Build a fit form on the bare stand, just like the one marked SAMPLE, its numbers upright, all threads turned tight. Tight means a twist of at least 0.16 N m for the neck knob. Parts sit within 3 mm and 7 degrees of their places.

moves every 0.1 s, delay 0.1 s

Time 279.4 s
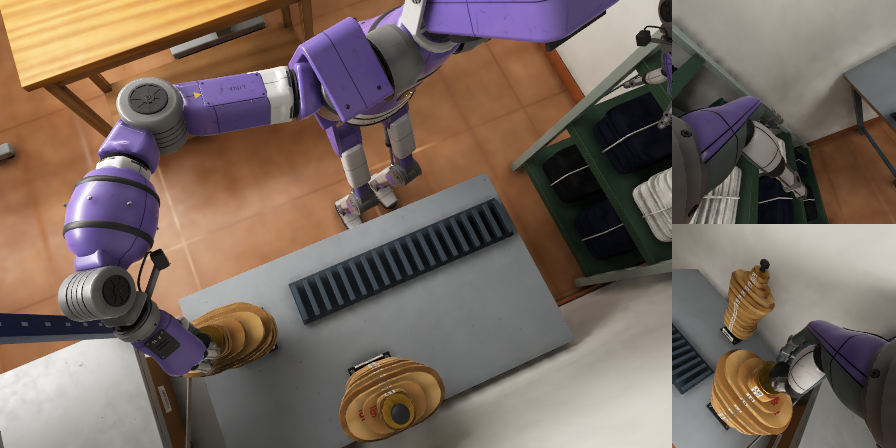C576 R446688241500600500559501420023t517528624i524565624m506566624r490541562e430652331 L677715373500600500443500582096t515512623i521394624m504394625r487393622e636661463

R499500500499550500500t501526491i499488497m501488496
R498500500499550500500t501523492i499490497m501490496r500501497
R498500500500550500500t501520494m500491497r500501497
R499500500500552500500t500517495i498492498m500491497
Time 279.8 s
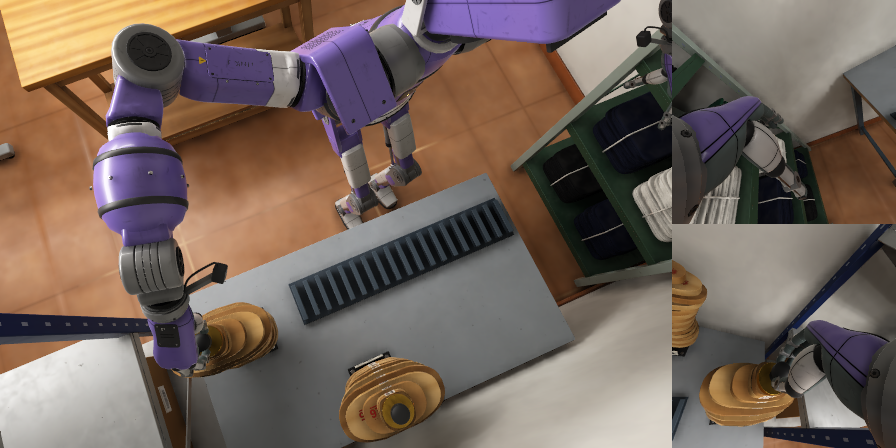C576 R446688241500600500490500400023t516528624i524566625m506566625r490541559e435633339 L677715373500600500443500582096t515512623i521394624m504394625r487393622e636661463

R498500500500552500500t500515496r500501498
R498500501500555500500
R498500501500558500500t501519495i499491498m499490497r500501499
R498500501500559501500t501521493i499490497m499490496
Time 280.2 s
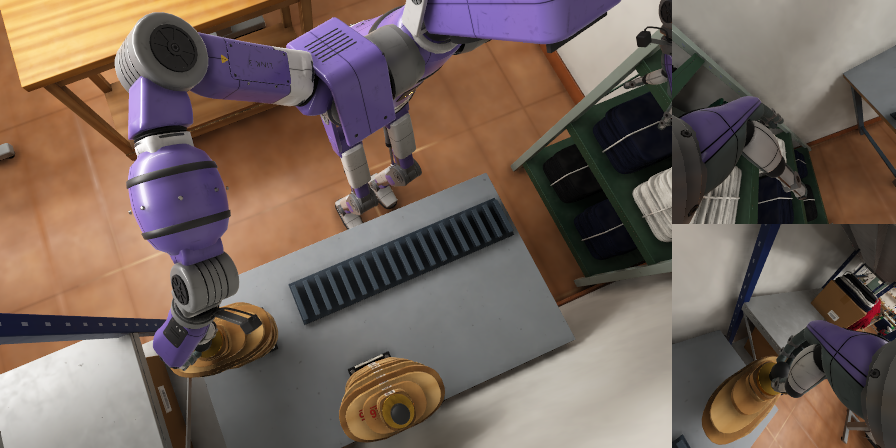C576 R446688241501600500426500433024t517527624i524566625m507566625r490542556e448619329 L677715373500600500443500582096t515512623i521394624m504394625r487393622e636661463

R498500502501557500500t500518495i499492498m500491497
R499500502501541500500t500508498i499497499m500497499
R499501502500519500500t500499500i499501500m500501500
R499501502500488500500t500499500i500502500m500502500
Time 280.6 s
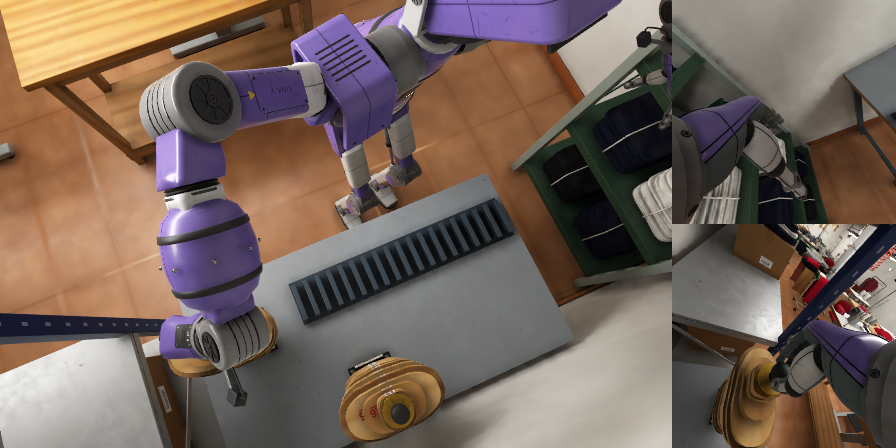C576 R446688241500600500400500501024t517527625i524565625m506566625r490543555e459618312 L677715373500600500443500582096t515512623i521394624m504394625r487393622e636661463

R498500502501461499500t500499500i500502500m500502500
R499500501501446499500t499499500i500503500m500503500e470502544
R500500500500442499500t499496499i500504500m500505500r500499501
R500500499500442500500t498493499i500506500m500506500r500498505
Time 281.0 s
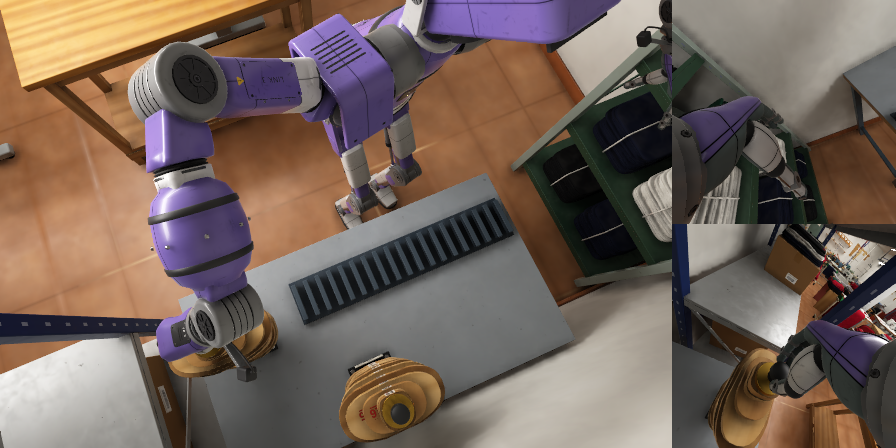C576 R445689241500600501408500462030t517524625i524568625m506568625r490543555e452618321 L677715373500600500443500582096t515512623i521394624m504394625r487393622e636661463

R501500499499443500500t498495499r500499506
R500500500499446500500t499498500i500503500r500500506
R500500500500448500500r500499505
R500500499500451500500r500499504
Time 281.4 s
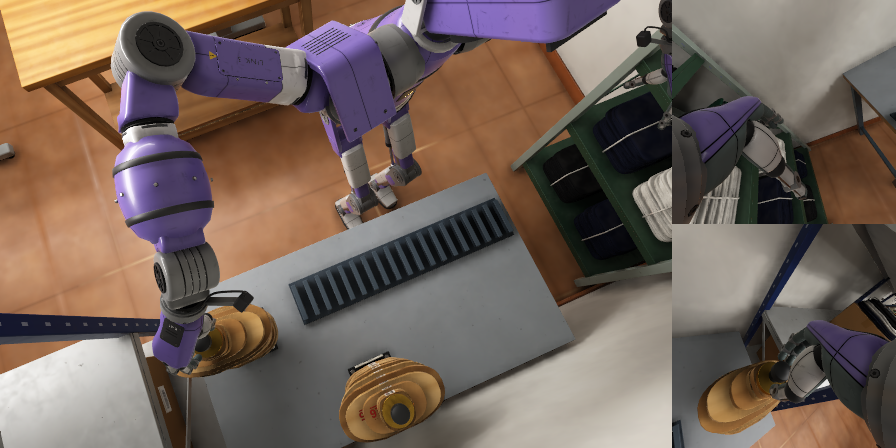C576 R445689241500600500464500407041t515518624i524574625m506574625r490541561e439627337 L677715373500600500443500582096t515512623i521394624m504394625r487393622e636661463

R500500499500451500500r500499503
R500501500500451500500t500502500i500498500m500499500
R501501500500448501500t500508500i500493500m500493500
R501500500500445501500t500503500i500499500m500499500
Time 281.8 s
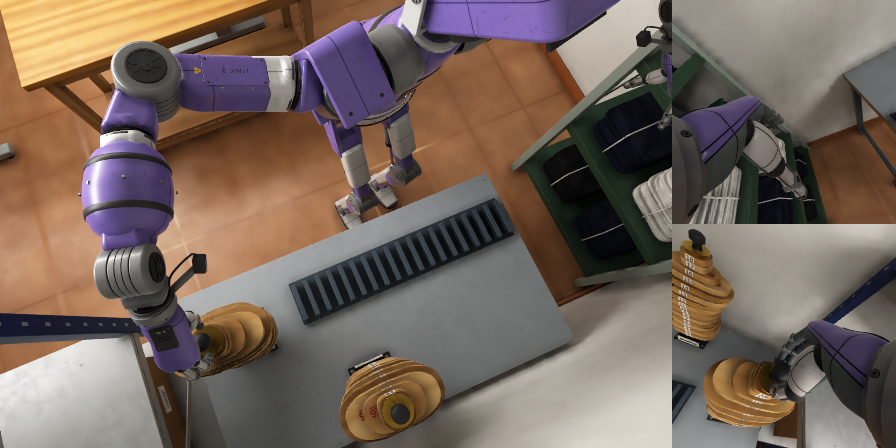C576 R445689241501600500532500405041t515519624i524574625m506574625r490540566e430646336 L677715373500600500443500582096t515512623i521394624m504394625r487393622e636661463

R501500500500442501500t501515497i499493499m500493498r500500498
R500500500500443500500t499502500i500497500m500497500r500500501
R500500500500461500500t499497501m500497501r500500501
R501501500t499500500i500501500m500501501
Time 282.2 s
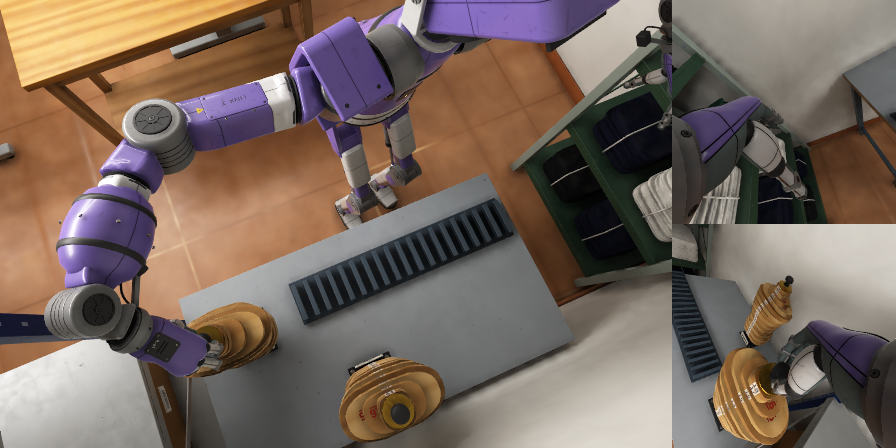C576 R446688241500600499590499456027t517526624i523567625m506568624r490540565e433658318 L677715373500600500443500582096t515512623i521394624m504394625r487393622e636661463

R500501500501515502500t500519495i499493498m500494497r500500498
R499500501501542502500t503535487i498485495m499486494r500500497
R499500501501557500500t504541482i498482494m499483493r500500497
R500500501500559499500t505534486i498484495m499486495r500500497
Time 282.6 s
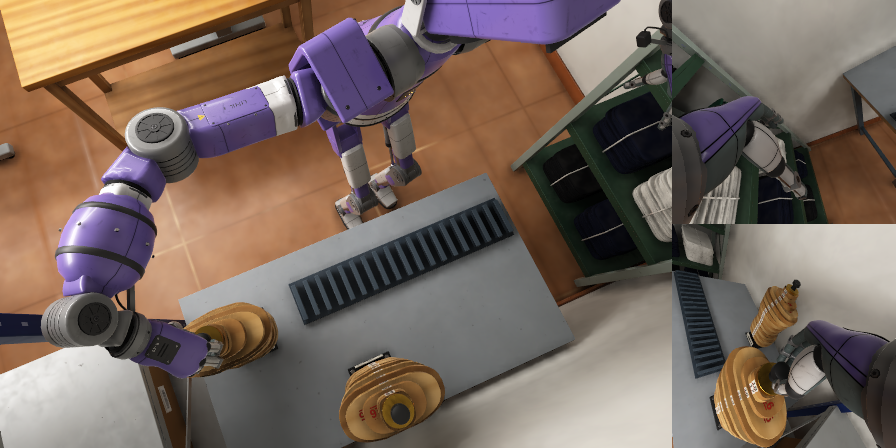C576 R446689241499600500584501446024t515527624i524566624m506566624r490540564e432656321 L677715373500600500443500582096t515512623i521394624m504394625r487393622e636661463

R500500500499556500500t506538483i497480493m500482493r500500497
R500500500499552501500t506537483r500500497
R499500500500550500500t505534486i497482494m500484494r500500497
R499500500500549500500t504529489i498486496m500487495r500501497
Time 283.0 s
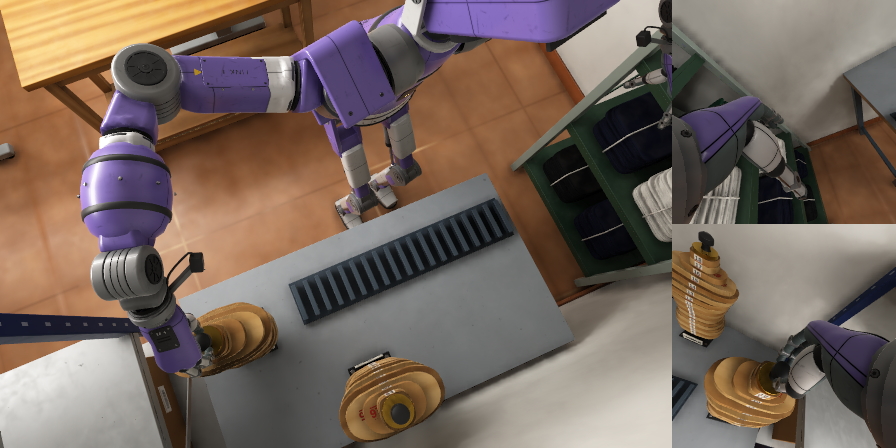C576 R446689241500600500520500402023t515528624i524565625m506566624r490540561e431642338 L677715373500600500443500582096t515512623i521394624m504394625r487393622e636661463

R499500500500549501500t504524492i498488497m500490496r500501497
R500500500500550501500t503521493i498489497m500491497e526466481
R499500500500553500500t503518494i498490497m499492497r500501498
R499500500499555500500t502516495i498490497
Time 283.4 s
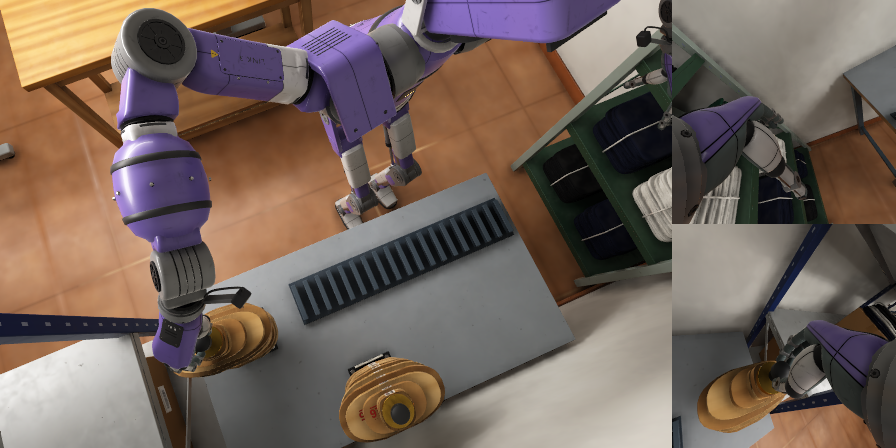C576 R446689241500600501452500412024t516528624i524566625m506566624r490541557e442623335 L677715373500600500443500582096t515512623i521394624m504394625r487393622e636661463

R499500500500557500500t502515496m500493498r500501499
R499500501500559500500t502520494i498489497m500492497r500501500
R499500501500556500500t502524492i498487496m500490496
R499500501500535500500t503527491i497486496m500489496
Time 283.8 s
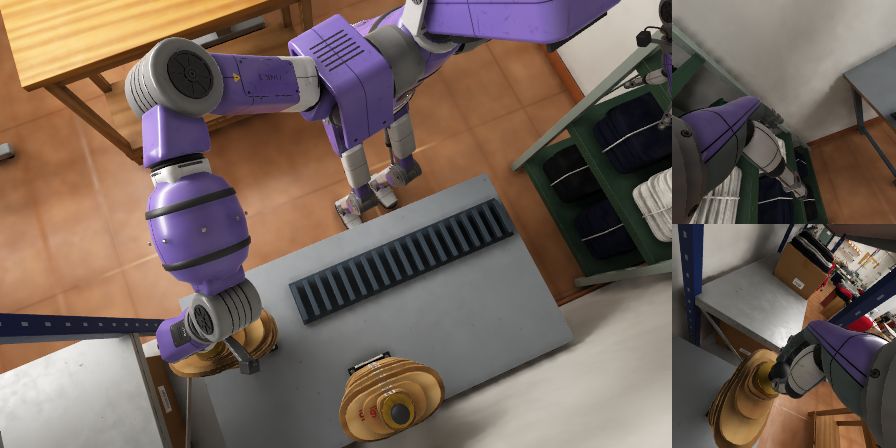C576 R445689241500600500404500474024t516527624i524566625m506565624r490542556e453618318 L677715373500600500443500582096t515512623i521394624m504394625r487393622e636661463

R499500501500513500500t503530489i497485495m499488495
Rt503527491i498486496m499489496
hold
R499500501500500500500t502522493i498489497m500492497
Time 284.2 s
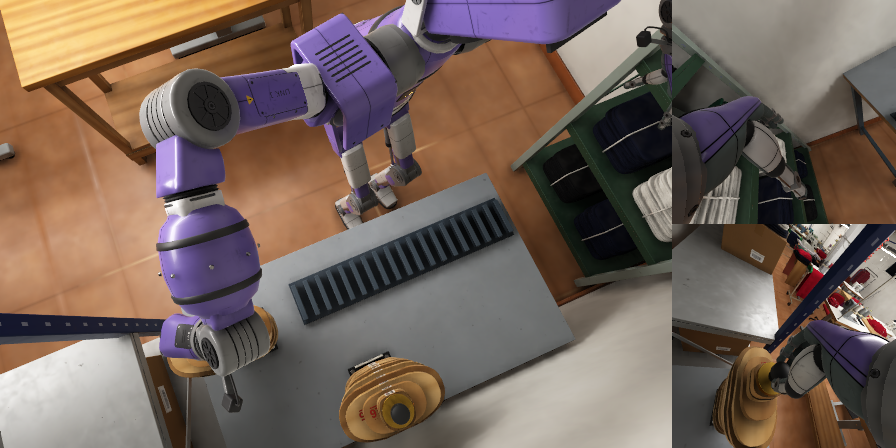C576 R445689241500600500400500505023t516527624i524565625m506564624r490543556e458619311 L677715373500600500443500582096t515512623i521394624m504394625r487393622e636661463

R499500501500501500500t500508498i499497499m500497499
R499500501500498500500t500499500i499501500m500501500
R499500501500479500500t500499500i500502500m500502500
R499500501500457500500t500499500i500502500m500502500
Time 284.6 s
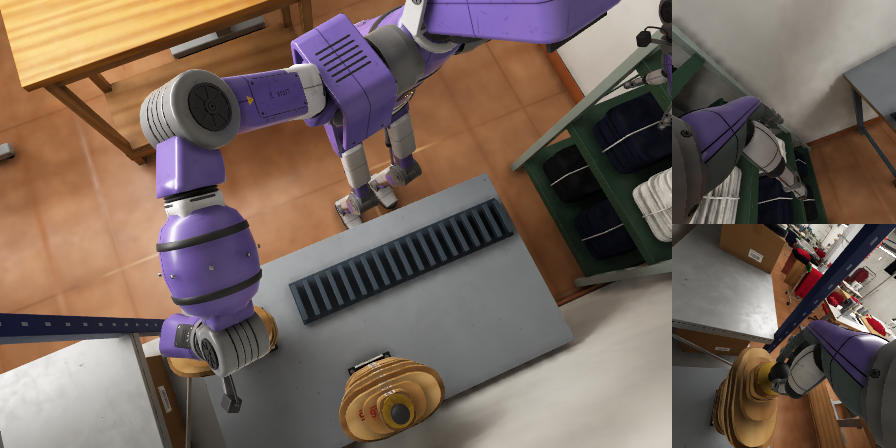C576 R445689241500600500400500505026t516525624i524566625m506565624r490543556e458619311 L677715373500600500443500582096t515512623i521394624m504394625r487393622e636661463

R500500501500444500500t499499500i500502500m500503500
R500500500500441500500t499495500i500505500m500506500r500499501e471509546
R501500499500443500500t499494500i500506500m500507501r500499505
R501500499500445500500t499496500i500505500m501505501r500497506
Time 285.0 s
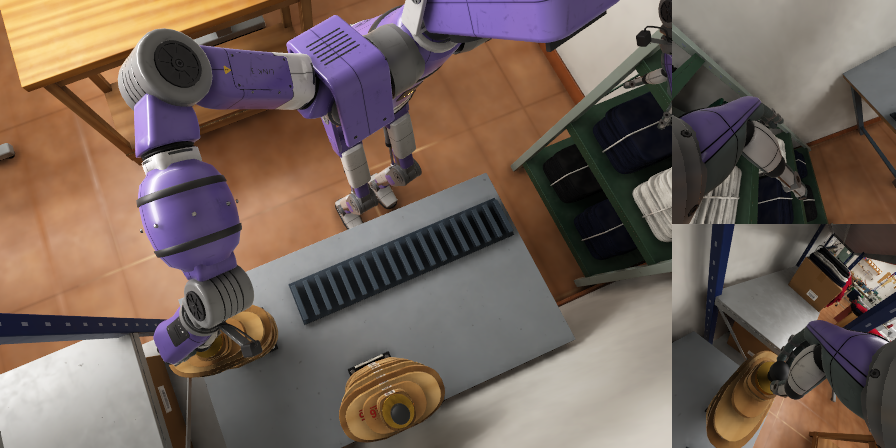C576 R445689241500600500421500439032t516522624i524569625m506569624r490543556e446621327 L677715373500600500443500582096t515512623i521394624m504394625r487393622e636661463

R500500499500448500500m501503501r500498506
R499500500500449500500r500499505
R500500500500450500500m500501500
R501501500500450500500
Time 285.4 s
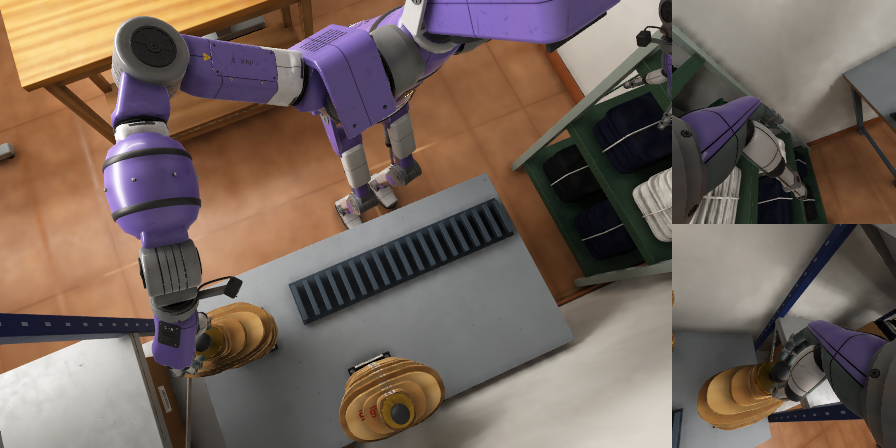C576 R445689241500600500475500403041t515518624i524574625m506574625r490540563e435633338 L677715373500600500443500582096t515512623i521394624m504394625r487393622e636661463

R501501499500450500500t500504500i500497500m500496500r500500501
R500500500500447501500t500507500i500495500m500495500
R500500500500444501500t500505500m500495500
R500500500500442500500t500504500i500495500m500495500
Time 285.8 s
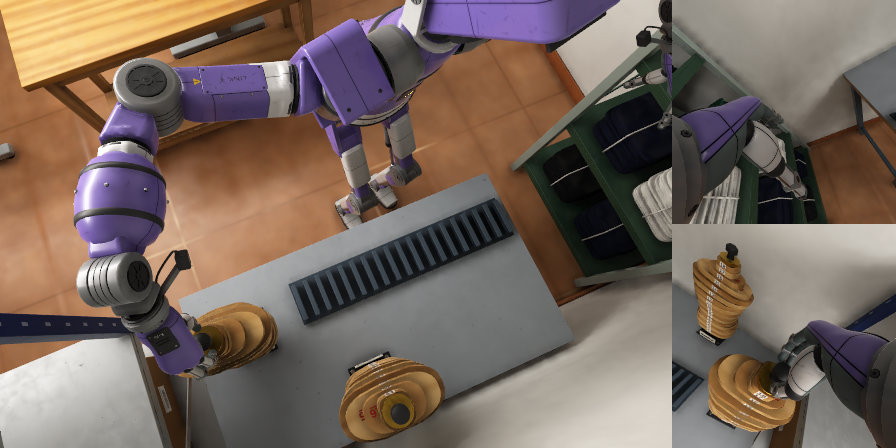C576 R446689241500600500553500415035t515522624i524572625m506571625r490540566e430651332 L677715373500600500443500582096t515512623i521394624m504394625r487393622e636661463

R501500500500447500500t500504500i500495500m500495500
R501501500500464500500t499504500
R500501501500489501500t500510498i499497499m500496498
R499501501501521502500t501526491i499491496m499490495r500500498
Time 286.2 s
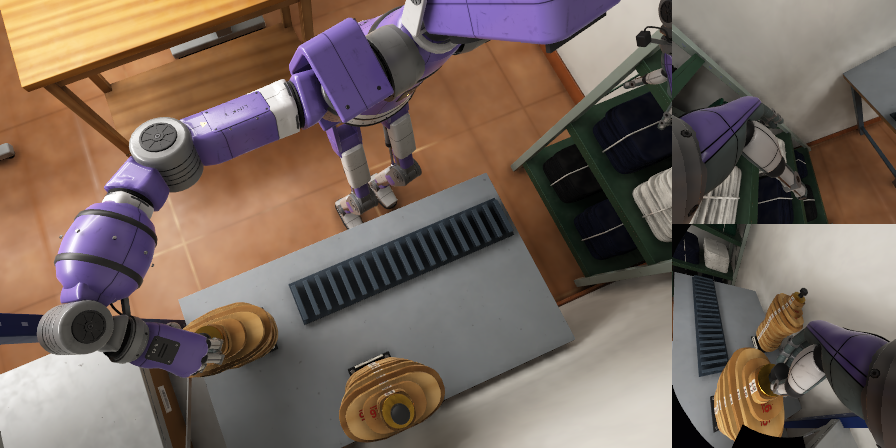C576 R446689241501600499595499469027t516524625i524566625m506566625r490540566e435660314 L677715373500600500443500582096t515512623i521394624m504394625r487393622e636661463

R499501500501545502500t503538484i498485494m499484492r500500497
R499500500500556500500t503534486i498486495m499485493r500500497
R499500500500558500500t503535486i498483495m500483493r500500497
R499500500500556500500t503533486i498484495r500500497
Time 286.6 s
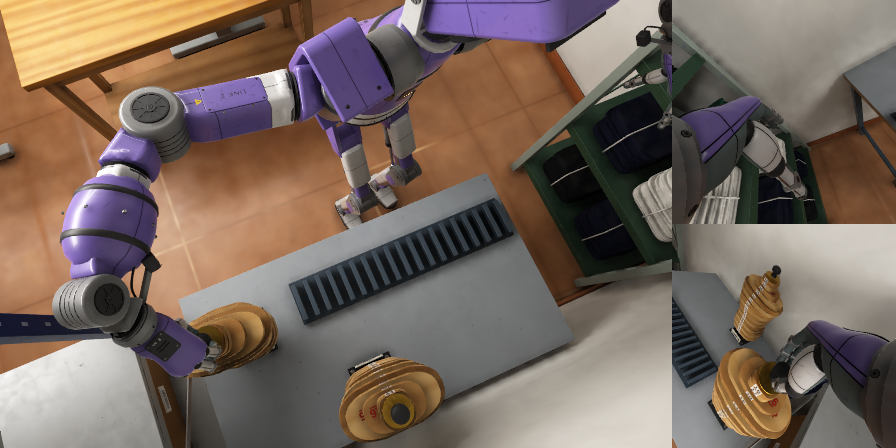C576 R446689241499600500569501427023t516528624i524565624m506565624r490540563e431653328 L677715373500600500443500582096t515512623i521394624m504394625r487393622e636661463

R499500500499553500500t502528489i498486496m500486495r500500497
R499500500499550500500t502524492i497490497m499488496r500500497
R499500500500549500500t502519494i498492498m499491497r500501497
R499500500500550501500t501515496i498493498m499492497
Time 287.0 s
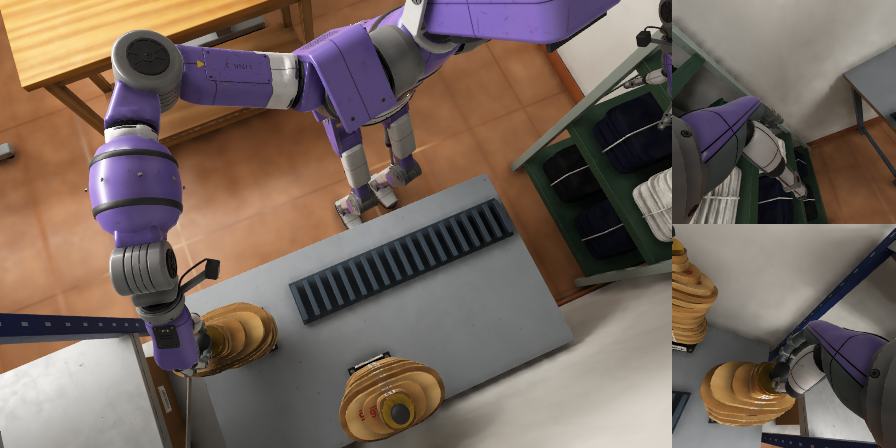C576 R446689241500600500500500400023t516528624i524565625m506566625r490540559e434636339 L677715373500600500443500582096t515512623i521394624m504394625r487393622e636661463

R499500500500551501500t501513497i499494499m500493498r500501498e528464478
R498500501500553500500t500511497r500501499e520483471
R498500501500556500500t501512497i499493498m500492497r500501499
R498500501500558500500t500513497r500502499
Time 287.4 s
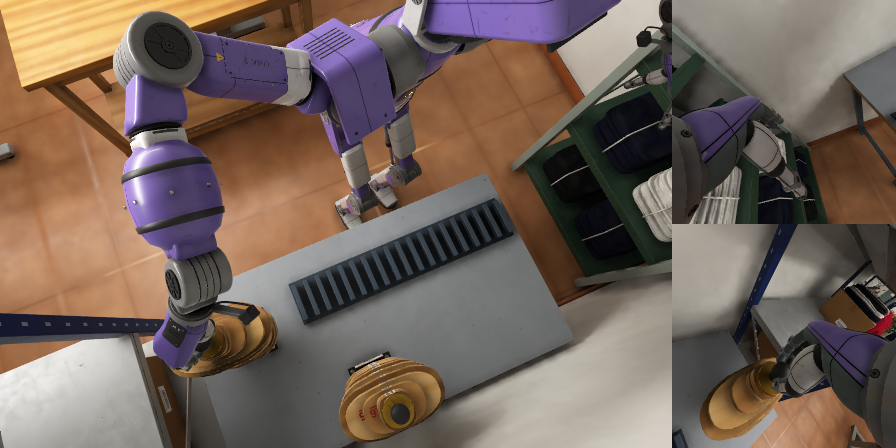C576 R446689241500600500441500419024t516527624i524566625m506566625r490541557e444622331 L677715373500600500443500582096t515512623i521394624m504394625r487393622e636661463

R499500501500558501500t500515496i498492498
R499500502500553500500t500510498i499495499m500495499
R499501502501533500500t500503499i500499500m500499500r500499500
R499501502501507500500t500499500i500501500m500501500r500499501
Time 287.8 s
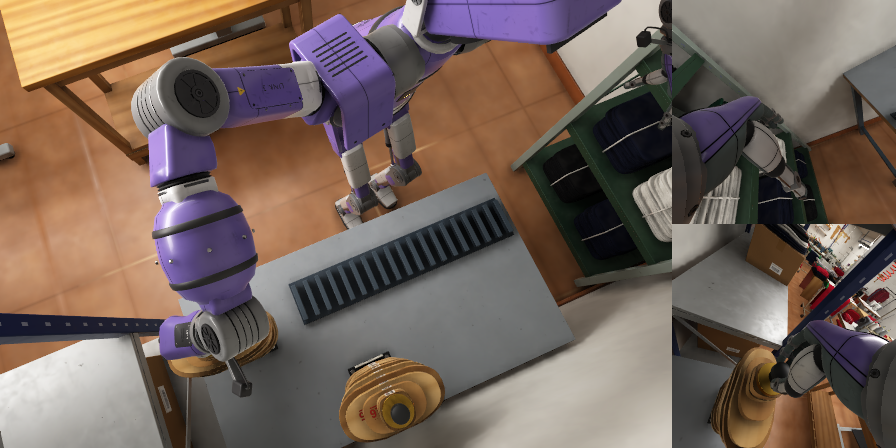C576 R445689241500600499400500495025t517526625i524565625m506565625r490543556e455620314 L677715373500600500443500582096t515512623i521394624m504394625r487393622e636661463

R499500501500476500500i500502500m500502500
R499500501500453499500t500499500i500503500m500503500e477498538
R500500501500442499500t499499500i500503500m500503500
R500500500500440500500t499494499i500507500m500507500r500499502
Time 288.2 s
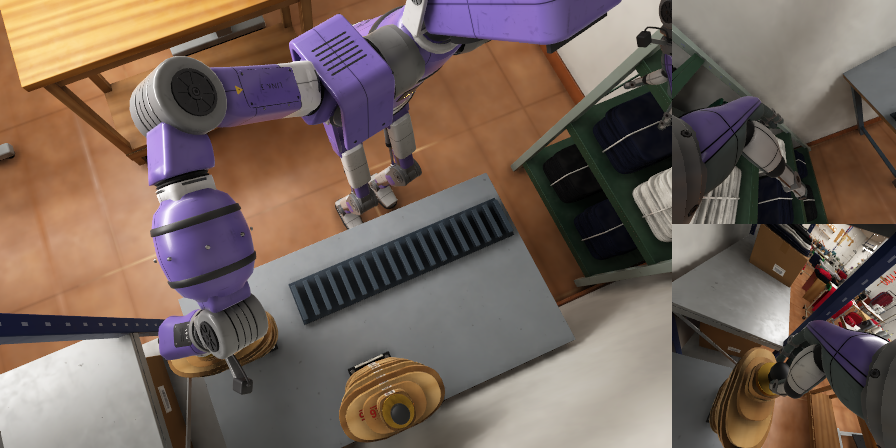C576 R445689241500600500403500474029t518524625i524567625m506567625r490542557e452620318 L677715373500600500443500582096t515512623i521394624m504394625r487393622e636661463

R501500499499442500500t498495499r500499505
R501500499499444500500t498496500r500498506
R500500499500447500500t498499500r500499506
R500500499500450500500m500501500r500499504
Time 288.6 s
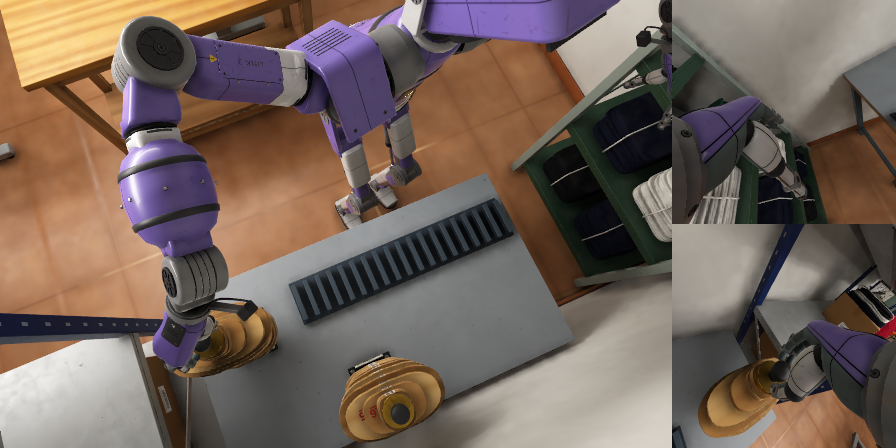C576 R445689241500600500454500411041t516519624i524574625m506574625r490541561e439627335 L677715373500600500443500582096t515512623i521394624m504394625r487393622e636661463

R500500499500451500500r500500503
R500500500500451500500
R500500500500450500500t500505500i500496500m500496500
R501500500500446500500t500510500i500495500m500490500
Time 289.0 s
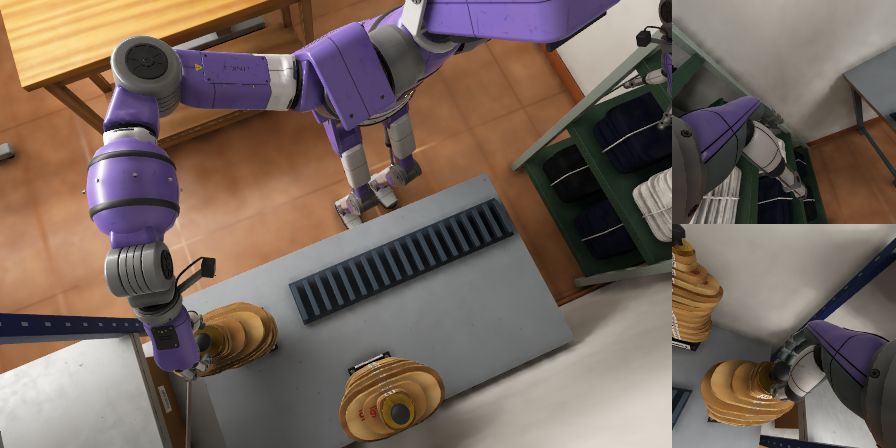C576 R445689241500600500522500402041t515518624i524574625m506575625r490540566e431644337 L677715373500600500443500582096t515512623i521394624m504394625r487393622e636661463

R501500500500443500500t500506500m500495500
R501500500500441501500t500503500i500495500m500495500
R501500500500448501500t500498500i500495500m500499500
R501501500500469501500t500503500i500499500m500498500
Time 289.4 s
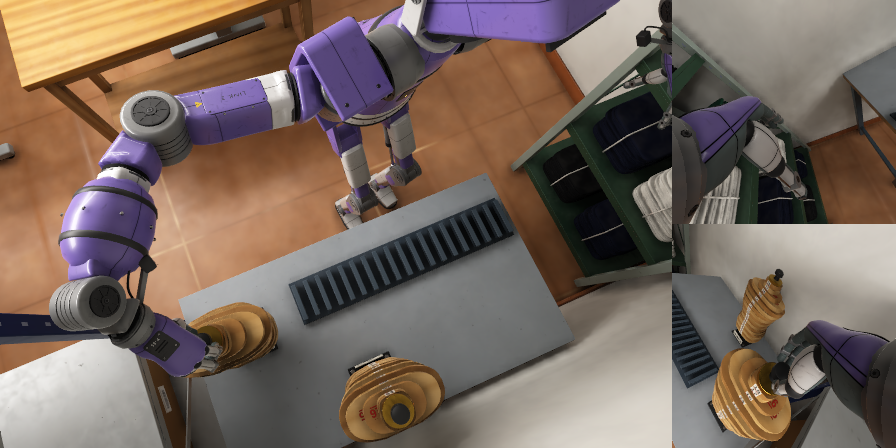C576 R446689241500600500584499446029t515525624i524569625m506568625r490540566e432657321 L677715373500600500443500582096t515512623i521394624m504394625r487393622e636661463

R500501500501495501500t501520495i499493498m500492497r500500498
R499501500501527501500t503536486i498486495m499484493r500500497
R499501500501549501500t504541481i497483493m499482491r500500497
R499501501500558501500t504537483i497485494m499483492r500500497
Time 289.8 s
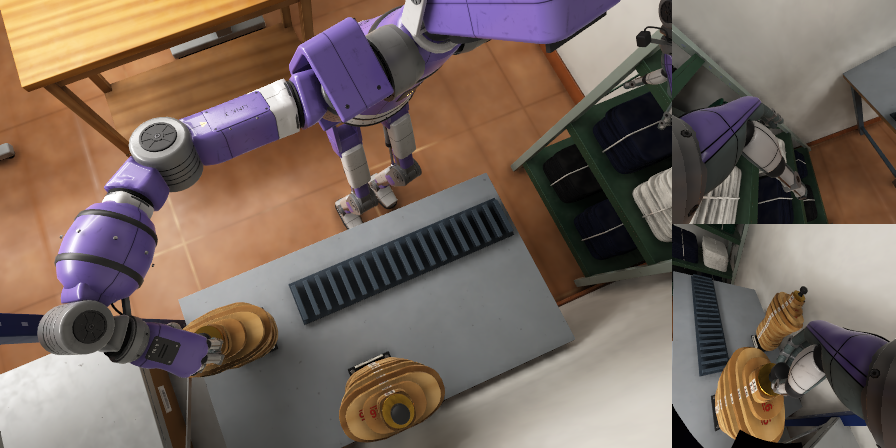C576 R446689241500600500590500457024t516526624i524564625m506565625r490540564e434658317 L677715373500600500443500582096t515512623i521394624m504394625r487393622e636661463

R499501500500558500500t503536484i498483494m499482492r500500497
R499501500499556500500t503533487i498484495m500484493r500500497
R499500500499552500500t502528490i498488497m500486495r500500497
R499500500500549501500t501524492i498490497m500488496r500501497
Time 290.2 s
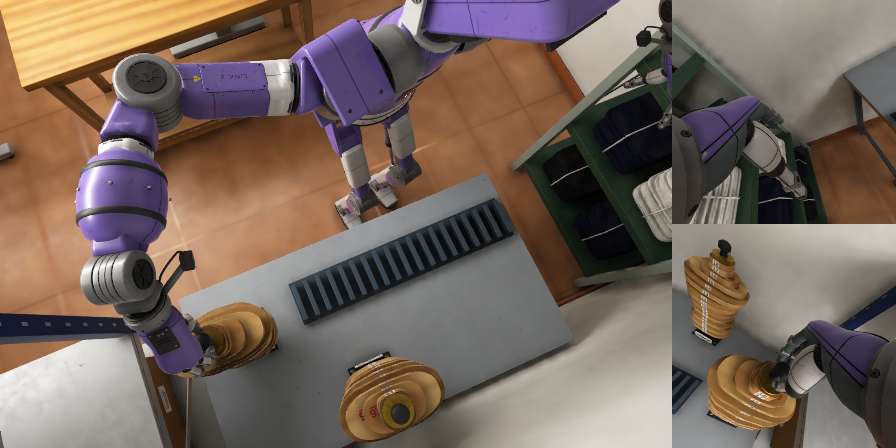C576 R446689241500600500531500405023t516528624i524565624m506565625r490540560e430645336 L677715373500600500443500582096t515512623i521394624m504394625r487393622e636661463

R499501500500549501500t501520494i499491498m500490497
R499501500500550500500t500516495i499493498m500491497r500501498
R498501500500552500500t500514496m500492497r500501499
R498501501500554500500t500512497i499494498r500501499
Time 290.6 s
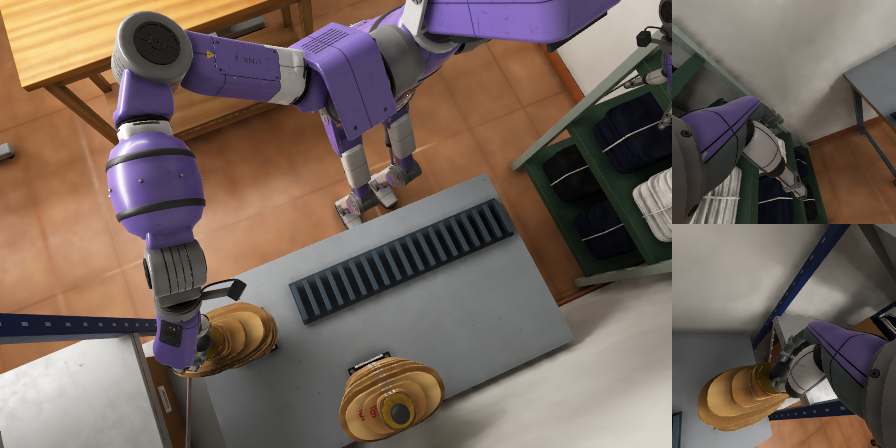C576 R446689241500600500462500407024t516527624i524566625m506566625r490541557e440626336 L677715373500600500443500582096t515512623i521394624m504394625r487393622e636661463

R498500501500556500500t500516496i499492498m500490497r499501499
R498500501500559500500t501522493i498490497m499488495
R499500502501558500500t501526491i498488497m499487495
R499501502501548501500i498490497
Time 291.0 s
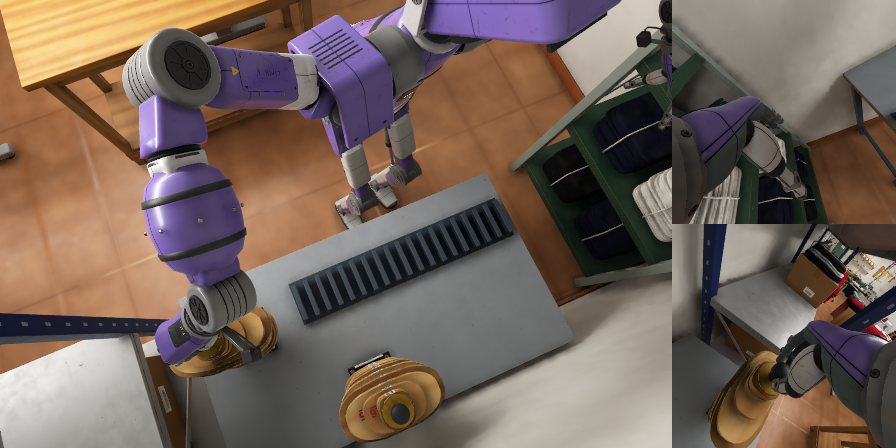C576 R445689241501600500408500461024t516526624i524565625m506565625r489543556e453617321 L677715373500600500443500582096t515512623i521394624m504394625r487393622e636661463

R499501502500527500500t501525492m500488495
R499500502500508500500t501524492
Rt501523493i498491497m500489496
Rt501521494i499492498m499491497
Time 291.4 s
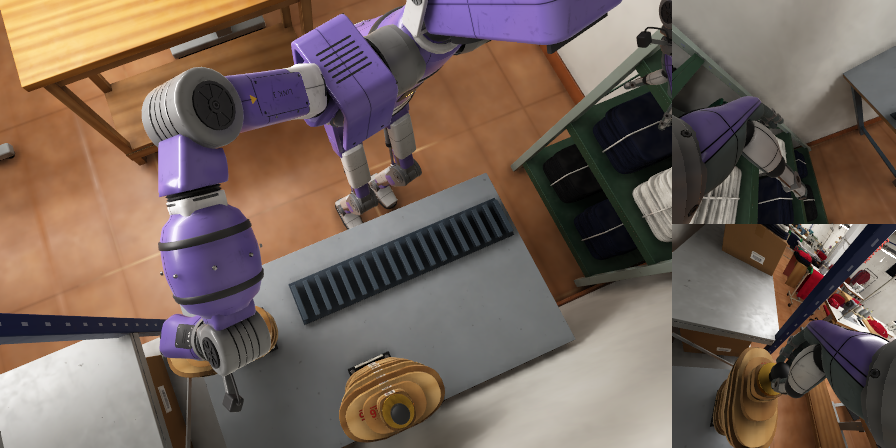C576 R445689241500600499400500504024t516526624i524565625m506565625r489543556e459618311 L677715373500600500443500582096t515512623i521394624m504394625r487393622e636661463

R499501502501501499500t500512497i499496499m500495498
R499501502501502499500t500501500i500499500m500499500
R499501502500492500500t500499500i500501500m500501500
R499501501500470500500t500499500i500502500m500501500
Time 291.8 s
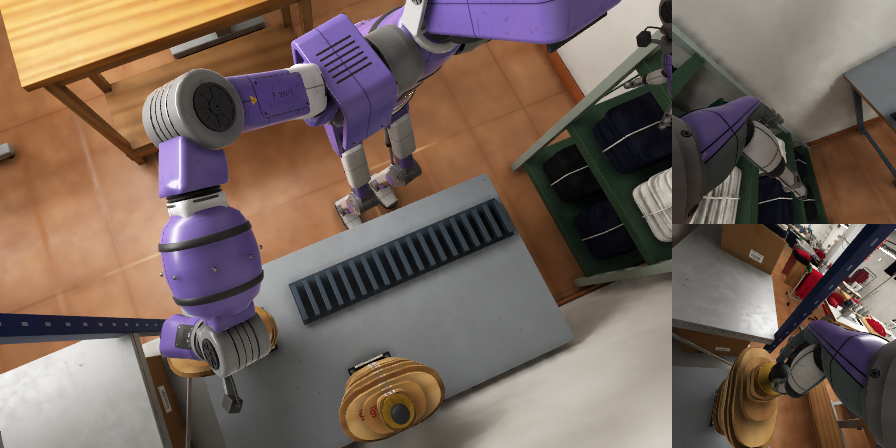C576 R445689241500600500400500506025t517525625i524565625m506565625r489543556e459618311 L677715373500600500443500582096t515512623i521394624m504394625r487393622e636661463

R499501501500450499500t499499500i500502500m500502500e474499541
R500500501500442499500t499498500i500503500m500503500
R500500500500441500500t499494499i500507500m500508500r500499503
R501500499500442500500t499495499r500499505
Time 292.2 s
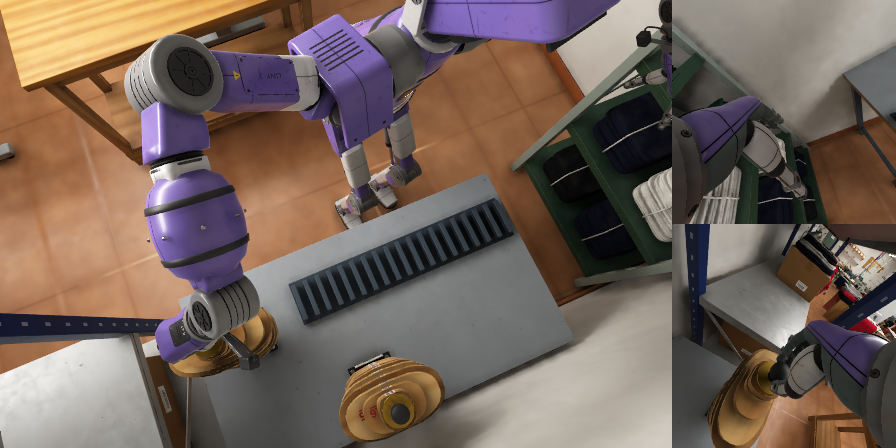C576 R445689241500600500413500451030t516523625i524568625m506568625r489543556e450618324 L677715373500600500443500582096t515512623i521394624m504394625r487393622e636661463

R501500499500444500500t499497500r501499505
R500500500500449500500i500502500r501499506
R500500500500451500500r500499505
R500500500500452500500r500499504
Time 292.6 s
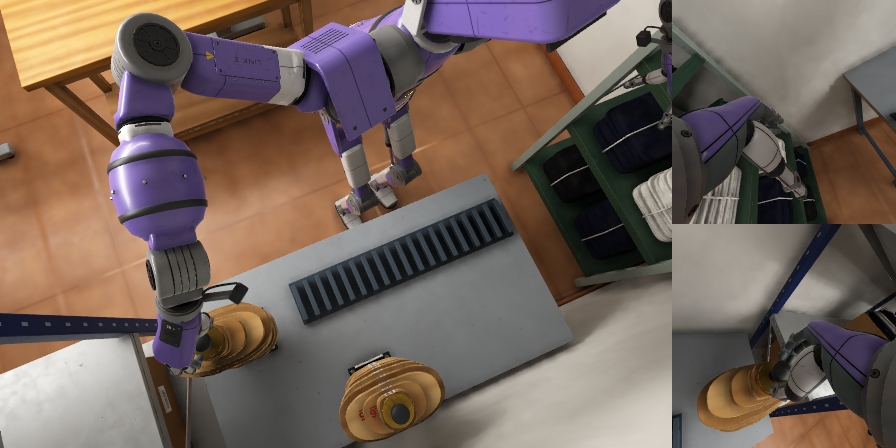C576 R445689241500600500474500403041t515518624i524574625m506574625r490541562e437630338 L677715373500600500443500582096t515512623i521394624m504394625r487393622e636661463

R500500499500451500500
R500500499500449500500t500506500i500495500m500495500
R501500500500445500500i500490500
R501500500500442501500t500505500i500496500m500495500
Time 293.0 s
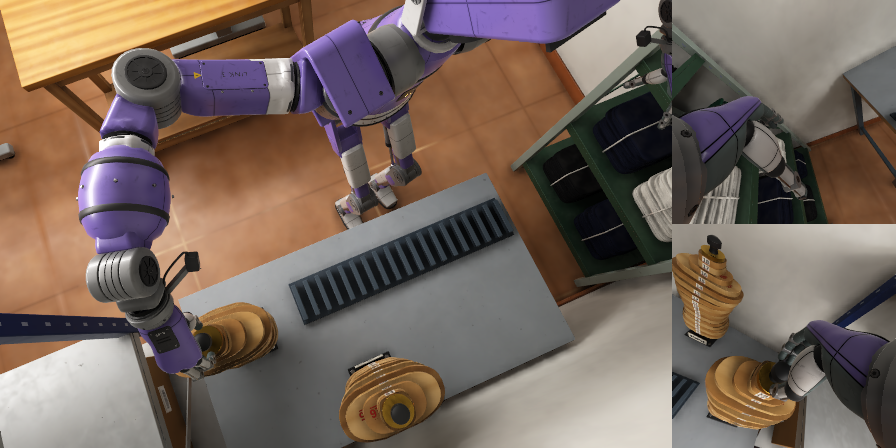C576 R445689241500600500542500409039t515519625i524574625m506573625r490540566e430648335 L677715373500600500443500582096t515512623i521394624m504394625r487393622e636661463

R501500500500442501500t500505500i500496500m500495500
R501500500500453501500i500497500m500495500
R500501501500473500500t500504499i499498500m500499500
R499501500501503501500t500518495i498493498m500494497r500500498
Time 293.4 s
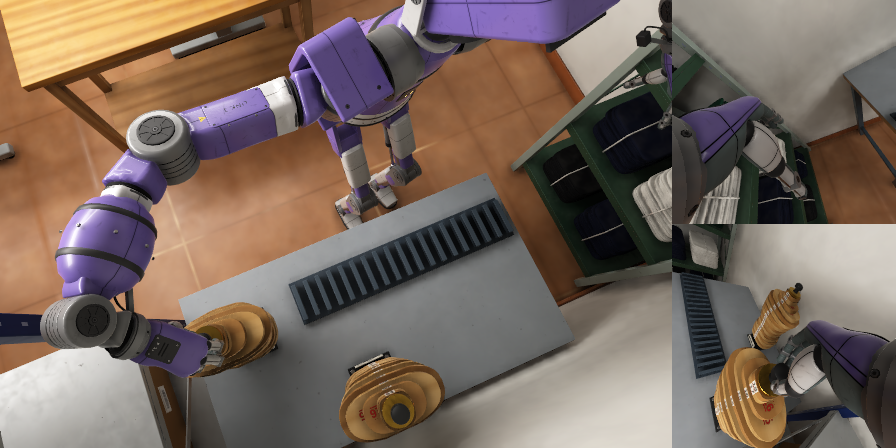C576 R446689241501600499594499465028t516524625i524566625m506566625r490540566e435659315 L677715373500600500443500582096t515512623i521394624m504394625r487393622e636661463

R499501500501533501500t502532488i498487495m499488494r500500497
R499501500501551501500t502536485i498484494m499485493r500500497
R499500500500557500500t503537484i498482494m499483493r500500497
R499500500500558500500r500500497
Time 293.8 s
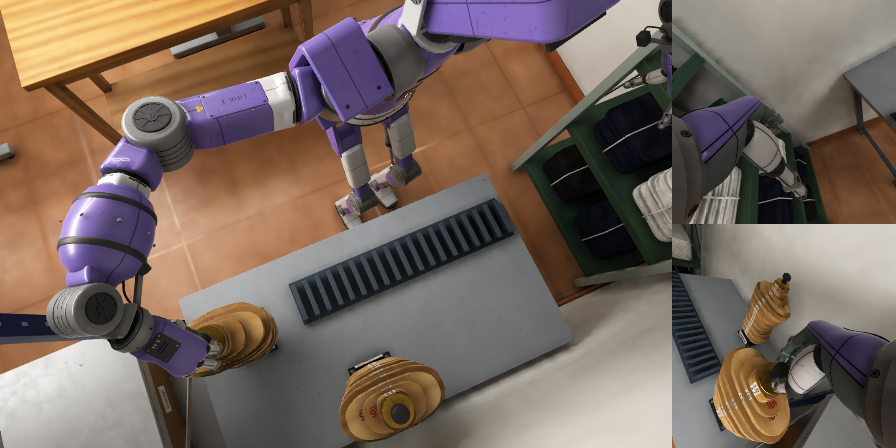C576 R446689241500600500577500437023t516527624i524565624m506565624r490540563e431655325 L677715373500600500443500582096t515512623i521394624m504394625r487393622e636661463

R499500500499555501500t503534486i497483494m500484493r500500497
R499500500499551501500t502528489i497486495m500487495r500501497
R499500500500550500500t502522493i498489497m500490497r500501497
R498500500500549500500t501518495i499491498m500492498
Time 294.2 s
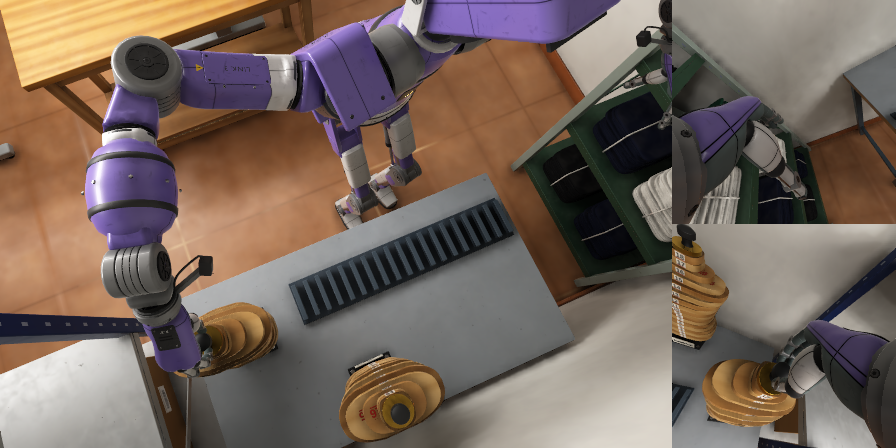C576 R446689241500600500510500400023t516528624i523565625m506566624r490540559e433638338 L677715373500600500443500582096t515512623i521394624m504394625r487393622e636661463

R498501501500549501500t501515496i499492498m500493498r500501498e529459484
R498501501500552501500t500512497i499493498m500494498e523474475
R498501501500555500500t500510497i499494498m500495498r500501499
R498500501500558500500i498493498m500493498r500501499
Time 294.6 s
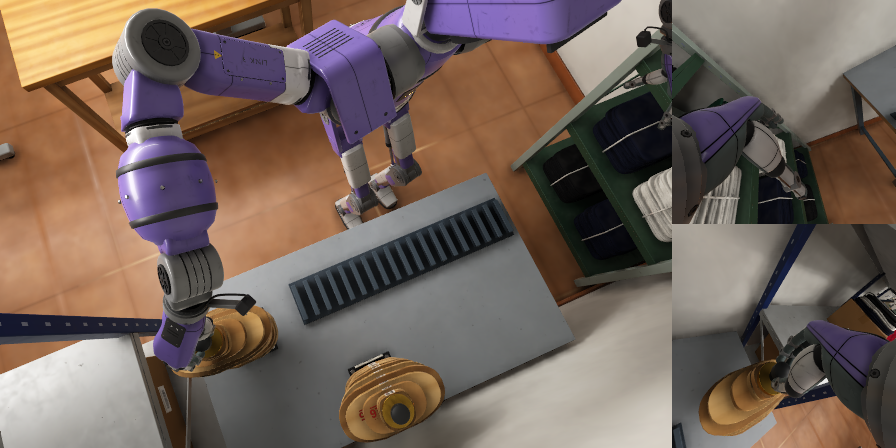C576 R446689241500600500444500417024t516527624i524565625m506567625r490542557e443622333 L677715373500600500443500582096t515512623i521394624m504394625r487393622e636661463

R498500501501558501500t501515496i498491498m500492497
R499500502501560501500t501522493i498489497m499489496
R499500502501546500500t500511497i499495498m500495498e524501463
R499501502501523500500t499500500i500501500m500501500
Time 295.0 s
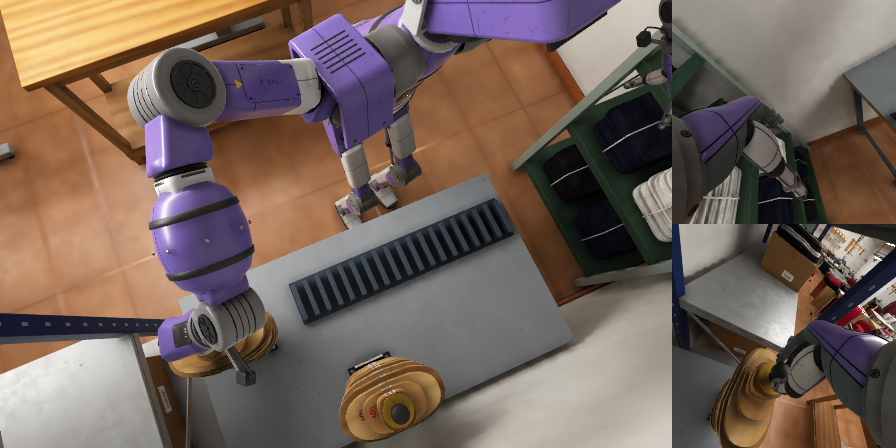C576 R445689241500600499401500486024t517526624i524565625m506565625r490543556e454619316 L677715373500600500443500582096t515512623i521394624m504394625r487393622e636661463

R499500502500494500500t500499500i500502500m500502500
R499500502500465500500t500499500i500502500m500503500
R499500501500448500500t499498500i500502500m500503500
R500500500500441500500t499497500i500503500m500504500e470507547
